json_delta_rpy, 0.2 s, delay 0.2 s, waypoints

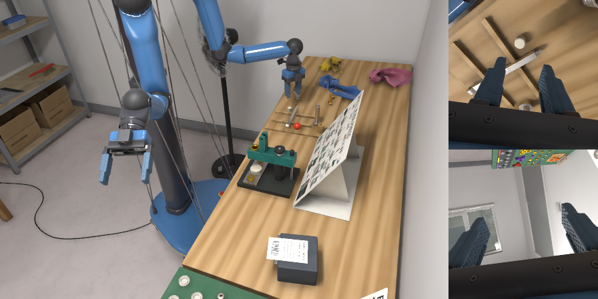R 279 -656 1168, 31 -85 -42, 94 34 0, 94. L 438 320 894, -1 0 -100, 68 74 -1, 44. Base. Camera 802 -1102 1717, -37 70 -61, 91 40 -10

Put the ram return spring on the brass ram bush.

{"right": {"position": {"x": -0.1, "y": 0.0, "z": 0.0}}, "left": {"position": {"x": -4.6, "y": 54.5, "z": -8.8}, "rotation": {"roll": 0.5, "pitch": -0.2, "yaw": 18.5}}, "base": {"forward": 0.6, "left": -0.5, "turn_left": 0.0}}
